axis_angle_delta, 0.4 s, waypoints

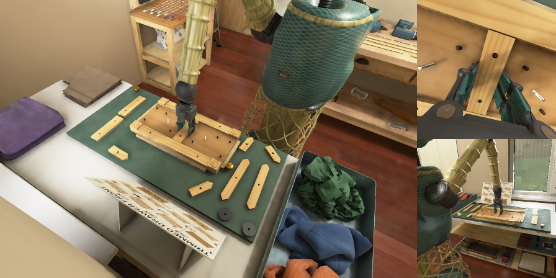R 639 -200 54, 0 0 -100, 25 -97 0, 44. Base. Camera 1118 338 825, -50 -41 -76, -69 72 7

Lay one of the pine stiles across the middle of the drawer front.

position: 0.0 0.0 0.0; gripper: 5.9
base: 0.0 0.0 0.0
